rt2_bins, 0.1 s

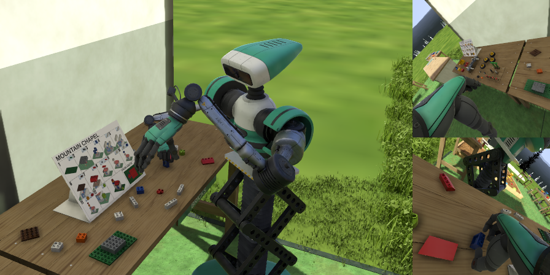R 204 -463 810, 0 0 -100, -29 96 0, 24, tips 16 19 107, 16 74 108, 6 43 74, -10 40 66, -21 39 60. L 543 230 1239, 0 0 -100, -100 0 0, 96, tips 15 12 123, 21 -106 124, 4 -106 125, -13 -107 122, -28 -104 102. Base. Camera 941 1166 1798, -46 -78 -43, -87 50 3

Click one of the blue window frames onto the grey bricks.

0 128 128 127 128 128 128 203 128 131 128 129 125 128 128 128 128 128 128 128 128 128 128 128 128 128 128 128 128 0 128 128 128 128 128 128 128 128 128 128 128 128 128 128 128 128 128 128
